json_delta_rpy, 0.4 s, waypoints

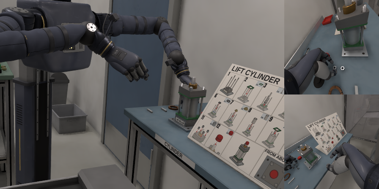R 494 -64 205, 12 70 -71, 99 -17 0, 11, tips 15 28 124, 15 65 125, 6 43 74, -10 40 66, -21 39 59. L 529 275 34, 0 -21 -98, -100 -1 0, 12, tips 15 -28 125, 16 -66 126, 6 -44 74, -10 -40 67, -22 -39 59. Base. Camera 1055 -956 427, -51 82 -26, 84 54 9

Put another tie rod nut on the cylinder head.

{"right": {"position": {"x": -0.2, "y": -0.1, "z": 0.1}, "thumb": {"thumb_x": 0.1, "thumb_y": -0.1, "thumb_z": 0.0}, "index": {"index_x": -0.1, "index_y": -0.4, "index_z": -0.1}, "middle": {"middle_x": 0.3, "middle_y": 0.4, "middle_z": -0.3}, "little": {"little_x": -0.6, "little_y": 0.2, "little_z": 0.1}}, "left": {"position": {"x": -1.1, "y": 0.4, "z": -17.8}, "rotation": {"roll": 0.0, "pitch": 0.1, "yaw": 2.4}, "thumb": {"thumb_x": -0.1, "thumb_y": -0.1, "thumb_z": 0.0}, "index": {"index_x": -0.2, "index_y": -0.1, "index_z": 0.0}, "middle": {"middle_x": -0.1, "middle_y": 0.7, "middle_z": 0.2}, "ring": {"ring_x": -0.1, "ring_y": -0.3, "ring_z": -0.3}, "little": {"little_x": 0.8, "little_y": 0.6, "little_z": -0.7}}, "base": {"forward": 0.1, "left": 0.0, "turn_left": 0.0}}
